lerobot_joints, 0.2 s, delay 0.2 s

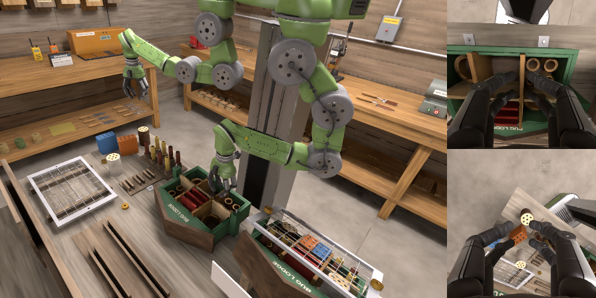R joints 56 -24 96 37 125 142 -72, 306 -530 1063, 0 0 -100, -78 63 0, 25, tips 18 -21 146, 18 21 147, -18 21 147, -18 -20 147. L joints -44 -50 28 123 45 -125 14, 187 87 912, 0 -3 -100, -26 96 -2, 17, tips 19 16 146, 18 -17 147, -18 -17 147, -18 17 147. Torso joints 830. Base. Camera 576 656 1581, -46 -68 -57, -85 52 7
{"right_j1.pos": 55.8, "right_j2.pos": -23.9, "right_j3.pos": 96.3, "right_j4.pos": 37.3, "right_j5.pos": 124.5, "right_j6.pos": 141.8, "right_j7.pos": -72.1, "right_grip.pos": 20, "right_thumb_x.pos": 18.4, "right_thumb_y.pos": -20.6, "right_thumb_z.pos": 146.3, "right_index_x.pos": 18.4, "right_index_y.pos": 20.5, "right_index_z.pos": 146.6, "right_middle_x.pos": -18.4, "right_middle_y.pos": 20.5, "right_middle_z.pos": 146.6, "right_ring_x.pos": -18.4, "right_ring_y.pos": -20.5, "right_ring_z.pos": 146.6, "left_j1.pos": -44.3, "left_j2.pos": -49.9, "left_j3.pos": 27.8, "left_j4.pos": 123.5, "left_j5.pos": 44.9, "left_j6.pos": -124.9, "left_j7.pos": 13.6, "left_grip.pos": 13, "left_thumb_x.pos": 18.5, "left_thumb_y.pos": 16.3, "left_thumb_z.pos": 146.5, "left_index_x.pos": 18.4, "left_index_y.pos": -16.6, "left_index_z.pos": 146.9, "left_middle_x.pos": -18.4, "left_middle_y.pos": -16.8, "left_middle_z.pos": 146.9, "left_ring_x.pos": -18.4, "left_ring_y.pos": 16.6, "left_ring_z.pos": 146.6, "t1.pos": 830.2, "forward.pos": 0.0, "left.pos": 0.0, "turn_left.pos": 0.0}

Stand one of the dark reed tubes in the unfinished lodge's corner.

{"right_j1.pos": 55.7, "right_j2.pos": -23.8, "right_j3.pos": 96.2, "right_j4.pos": 37.2, "right_j5.pos": 124.5, "right_j6.pos": 141.8, "right_j7.pos": -72.1, "right_grip.pos": 20, "right_thumb_x.pos": 18.4, "right_thumb_y.pos": -20.5, "right_thumb_z.pos": 146.3, "right_index_x.pos": 18.4, "right_index_y.pos": 20.9, "right_index_z.pos": 146.7, "right_middle_x.pos": -18.4, "right_middle_y.pos": 20.9, "right_middle_z.pos": 146.7, "right_ring_x.pos": -18.4, "right_ring_y.pos": -20.8, "right_ring_z.pos": 146.7, "left_j1.pos": -30.8, "left_j2.pos": -44.7, "left_j3.pos": 47.1, "left_j4.pos": 111.2, "left_j5.pos": 62.2, "left_j6.pos": -149.2, "left_j7.pos": 17.7, "left_grip.pos": 14, "left_thumb_x.pos": 18.5, "left_thumb_y.pos": 16.3, "left_thumb_z.pos": 146.5, "left_index_x.pos": 18.4, "left_index_y.pos": -16.7, "left_index_z.pos": 146.9, "left_middle_x.pos": -18.4, "left_middle_y.pos": -16.9, "left_middle_z.pos": 146.9, "left_ring_x.pos": -18.4, "left_ring_y.pos": 16.0, "left_ring_z.pos": 146.5, "t1.pos": 830.2, "forward.pos": 0.1, "left.pos": 0.0, "turn_left.pos": 0.0}
